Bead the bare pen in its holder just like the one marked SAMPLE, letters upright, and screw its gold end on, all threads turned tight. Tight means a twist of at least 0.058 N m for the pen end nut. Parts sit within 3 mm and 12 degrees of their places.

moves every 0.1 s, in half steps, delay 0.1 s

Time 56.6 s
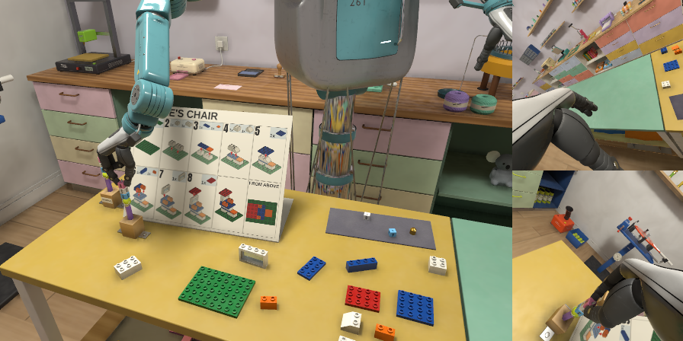C529 R420605435500600500404500528003t516534624i516558626m506545563e450510484 L640556466500600500468500595096t515512623i521394624m504394625e687530533

Rt502510497i501491497
Rt502504499i500498499
Rt500488502i498517502m500500502
Rt499469502i499529502m500497504
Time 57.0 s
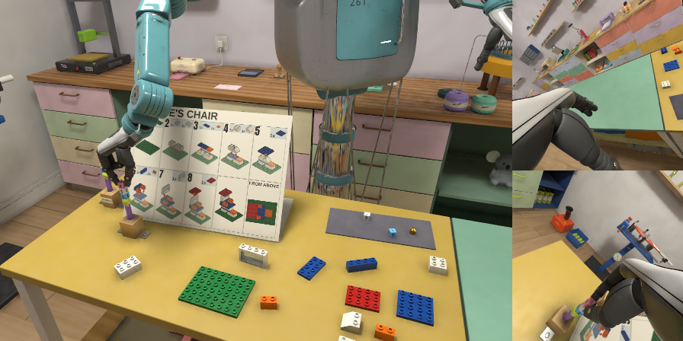C529 R421605435500600500404500528004t516533624i516560626m506545563e450510484 L640556466500600500468500595096t515512623i521394624m504394625e687530533

Rt499460500i499538499m500498507
Rt499467498i500526498m500500508
Rt500481497i501520496m500500506
Rt500490497m500501505
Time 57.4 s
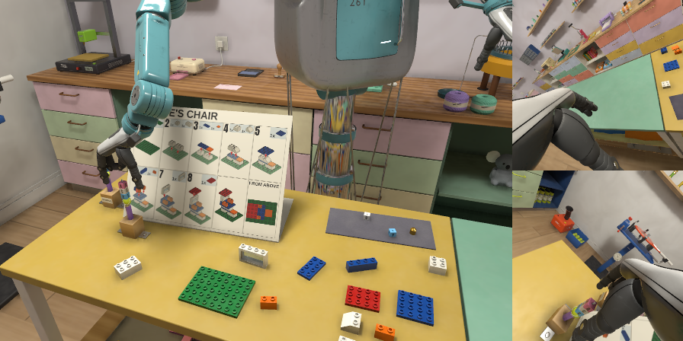C529 R421605435500600500404500528061t515494625i515597626m506543571e450510484 L640556466500600500468500595096t515512623i521394624m504394625e687530533

hold
R500498500t500503501i500496501m500501501
R500482500t500511501i500489501
R502462500t500515501i500488501
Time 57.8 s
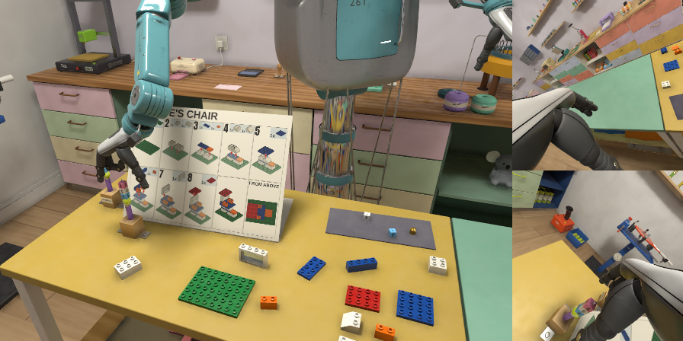C529 R421605435500600500404500528068t515490624i516602625m506544574e449509484 L640556466500600500468500595096t515512623i521394624m504394625e687530533

R514458499500496500500t500512498i500488495
R532466496500490500500t499509494i499488489
R559478492500484500500t499510488i500487483
R579486489500478500500t501511484i501489486
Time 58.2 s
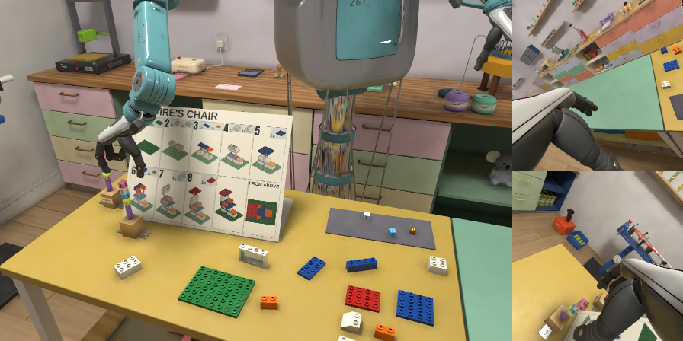C529 R425597435500600500403500524042t515506621i515583618m506544574e447504486 L640556466500600500468500595096t515512623i521394624m504394625e687530533

R597494488500472500500t501510487i501490492
R605496486500468500500t501511492i501490498
R611498487500466498500t501510497i501495500
R611498487500464498500t501504499i501495500e513512481
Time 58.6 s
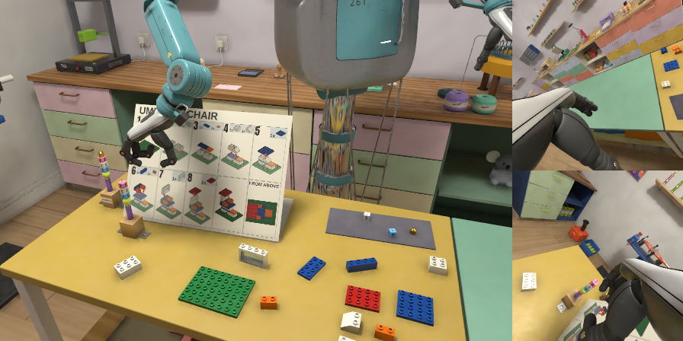C529 R445595432500600500400500503022t516520607i517570607m506544574e448505485 L640556466500600500468500595096t515512623i521394624m504394625e687530533

R607500487500462500500t500501500e518514475
R605502486500462500500i500498500
R601504488502464498500t500502500
R599504488500464498500t501504500
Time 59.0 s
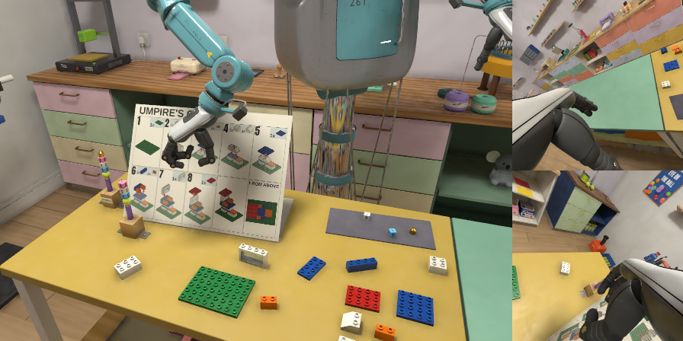C529 R468595429500600500403500476018t517523606i517567607m506544574e452509480 L640556466500600500468500595096t515512623i521394624m504394625e687530533

R597506488500462500500t500501500i500498500
R597506490500462500500t500501500i500499500
R595508490500462500500
R593508490500462500500t500502500i500501500
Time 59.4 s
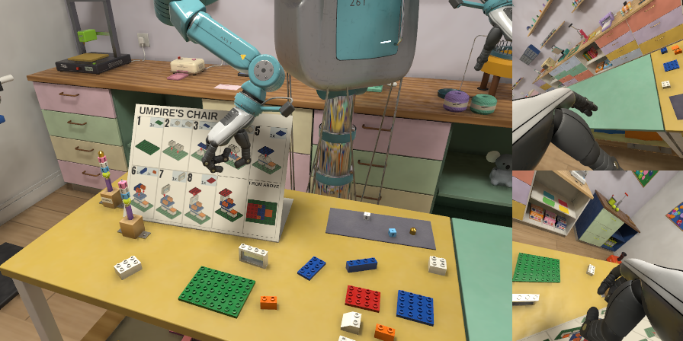C529 R488596427500600500413500451015t517525606i517566608m506544574e458515475 L640556466500600500468500595096t515512623i521394624m504394625e687530533

R593510490500462500500
R593512492500464498500
R593516492500464498500e542524473
R591520494500462500500e544522473
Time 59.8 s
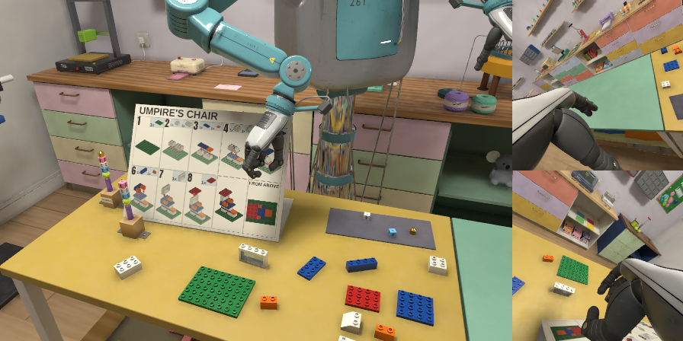C529 R507599425500600500429500430014t517527606i517567608m506544574e466521470 L640556466500600500468500595096t515512623i521394624m504394625e687530533

R590522496500462500500e546524477
R590526498500462500500e547526479
R590528498500462498500
R590530500500462498500
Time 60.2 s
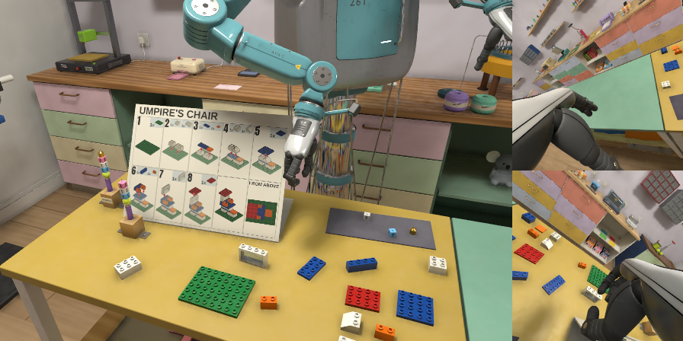C529 R526604424499600500451500413014t517527606i517567608m506544574e476526465 L640556466500600500468500595096t515512623i521394624m504394625e687530533

R590532500500464500500
R592538502498464500500
R592540504498462498500e561524488
R594542506500462498500
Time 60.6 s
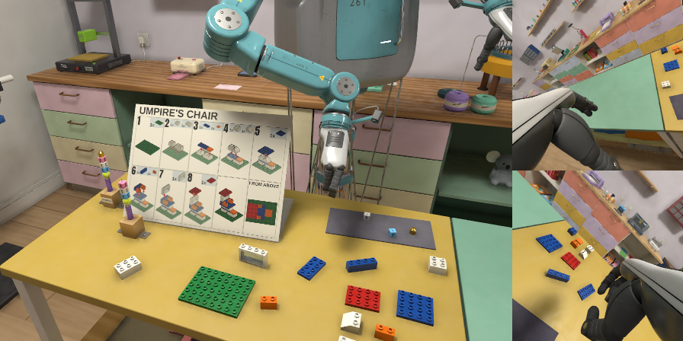C529 R546611424500600500475500403014t517527606i517567608m506544574e488532462 L640556466500600500468500595096t515512623i521394624m504394625e687530533

R596544504500462500500
R598546504500464500500
R598548506500464498500e578524501
R598548506500466498500e582520503
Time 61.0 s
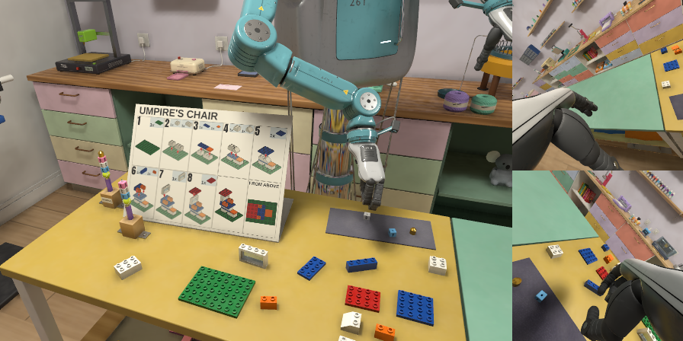C529 R566620425499600501502501400014t517527606i517567608m506544574e504538462 L640556466500600500468500595096t515512623i521394624m504394625e687529533

R594544504498468498500e582520509
R586540503498472500500e579518515
R568532504500480500500
R550524503500486498500
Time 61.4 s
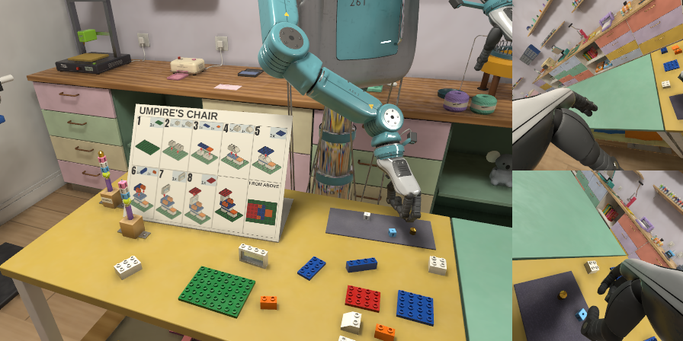C529 R584629426499600500524500403014t517527606i517567608m506544574e520541464 L640556466500600500468500595096t515512623i521394624m504394625e687530533

R528514502500492498500
hold
R500500500
hold
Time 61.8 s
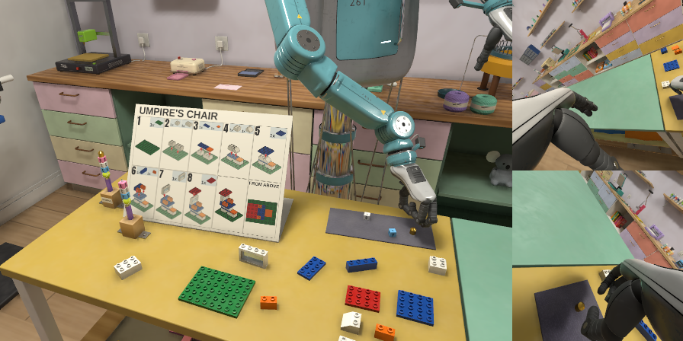C529 R590632427500600500529500404014t517527606i517567608m506544574e524542465 L640556466500600500468500595096t515512623i521394624m504394625e687530533

hold
R500500500
Re493518516
Re488532529
R498502500e488538535
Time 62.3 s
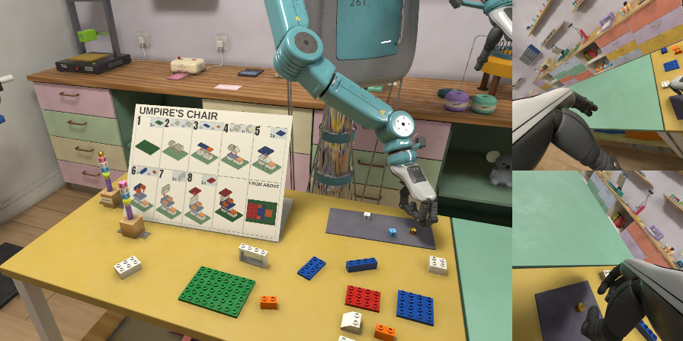C529 R590632427500600501529501404014t517527606i517567608m506544574e522545468 L640556466500600500468500595096t515512623i521394624m504394625e687529533

Re492534536
Re496534538
Re498532540
Re502530540
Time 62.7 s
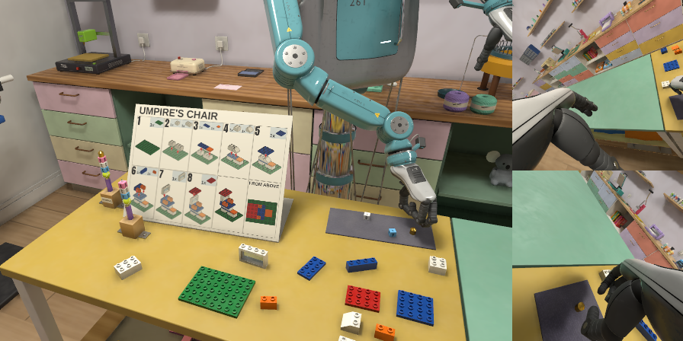C529 R590632427500600501529501404014t517527606i517567608m506544574e521552476 L640556466500600500468500595096t515512623i521394624m504394625e687530533

Re506526540
R500500500e509524543
Re513524545
R500500500e517522545
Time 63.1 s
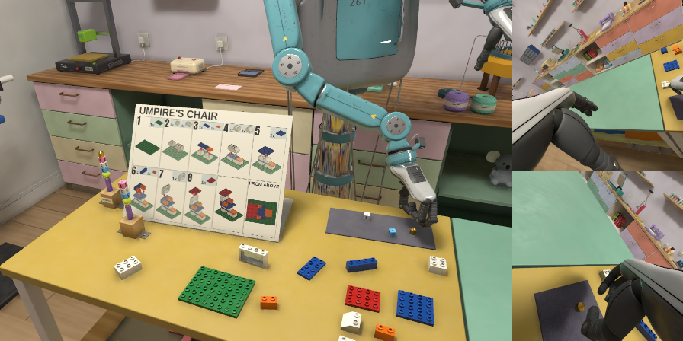C529 R590632427500600501529501404014t517527606i517567608m506544574e523557484 L640556466500600500468500595096t515512623i521394624m504394625e687530533

R500500500498500500500e521518543
Re522514539
hold
hold
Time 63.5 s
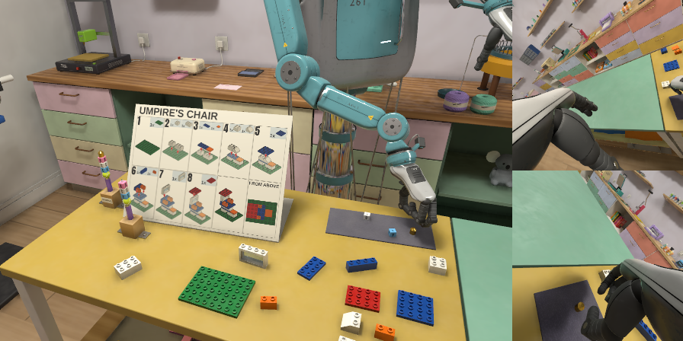C529 R590632427500600500529500404014t517527606i517567608m506544574e527560492 L640556466500600500468500595096t515512623i521394624m504394625e687530533

hold
R502514500
R504528502
R506540502
